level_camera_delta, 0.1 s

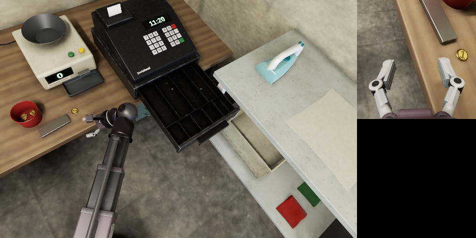R -245 862 358, -83 55 -12, -31 -28 91, 54. Camera 1716, 12 89 43, 99 -14 0

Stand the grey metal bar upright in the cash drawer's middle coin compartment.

R449498524484493499500
